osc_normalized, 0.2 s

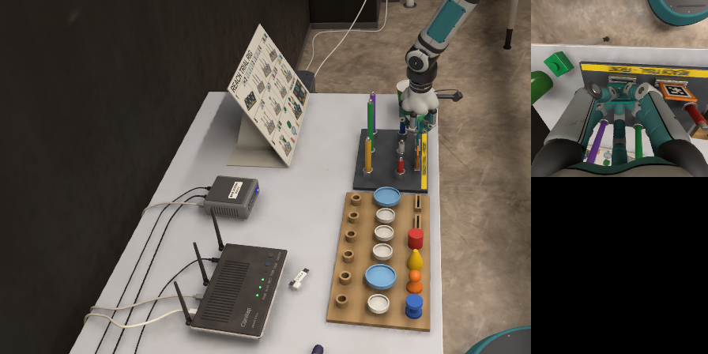R 441 -345 87, 1 -15 -99, 81 59 -8, 3, tips 0 -11 144, 10 -4 144, 5 10 144, -4 5 141, -12 -2 144. Base. Camera 464 1168 1087, 22 -76 -61, -97 -20 -10

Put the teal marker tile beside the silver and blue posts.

[-0.001, 0.004, 0.003, -0.012, 0.036, -0.007, 1.00, 0.000, 0.000, 0.000, 0.000, 0.000, 0.000, 0.000, 0.000, 0.000, 0.000, 0.000, 0.000, 0.000, 0.000, 0.000, 0.000, 0.000, 0.000]
